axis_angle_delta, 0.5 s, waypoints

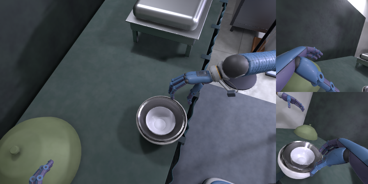R 618 -307 963, 27 45 -85, 91 16 37, 65, tips 15 1 143, 23 81 143, 6 81 142, -10 82 138. L 839 125 1108, 7 -86 -50, -94 11 -31, 116, tips 15 27 139, 23 -111 142, 6 -111 142, -11 -111 137. Camera 611 72 1702, 23 -41 -88, -92 -38 -6

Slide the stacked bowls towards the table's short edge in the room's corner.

right position: 0.6 -5.0 -0.8; rotation: 0.64 0.49 -0.59 25.4; gripper: 6.6; thumb: 0.0 -0.1 0.0; index: 0.0 0.0 0.0; middle: 0.0 0.0 0.0; ring: 0.0 0.0 0.0
left position: 0.0 0.0 0.0; rotation: -0.70 -0.71 -0.09 0.1
